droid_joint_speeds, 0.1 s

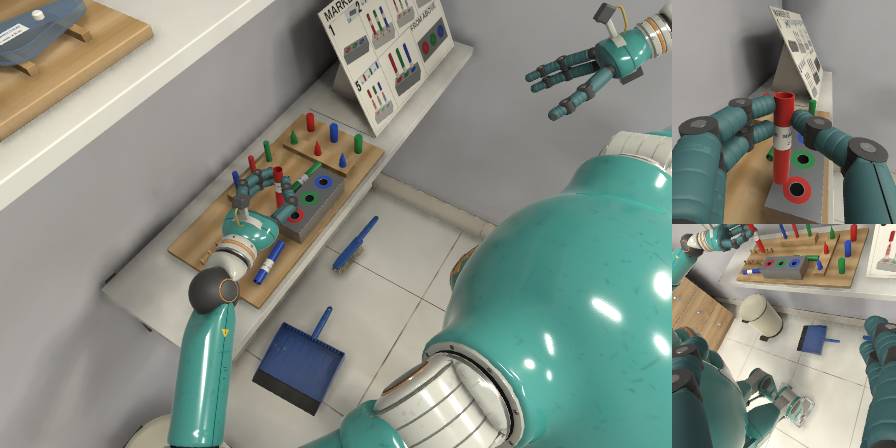R joints 4 62 92 144 -44 92 -64, 241 -290 273, 52 63 -57, 55 -76 -34, 126, tips 0 -75 146, 12 74 147, -12 74 147. L joints 44 61 -16 122 -76 25 -128, 512 81 162, 43 -90 -7, -90 -43 -3, 11, tips 0 14 145, 12 -15 146, -12 -14 146. Torso joints 378. Base. Camera 64 391 790, 40 -41 -82, -73 -69 -2

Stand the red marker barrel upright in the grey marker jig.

[0.00, 0.00, 0.00, 0.00, 0.00, 0.00, 0.00, 0.00, 0.000, 0.000, 0.000, 0.000, 0.000, 0.000, 0.000, 0.000, 0.000, -0.12, -0.18, -0.02, 0.05, 0.01, -0.04, -0.20, 1.00, 0.000, 0.000, 0.000, 0.000, 0.000, 0.000, 0.000, 0.000, 0.000, 0.000, 0.000, 0.000, 0.00]
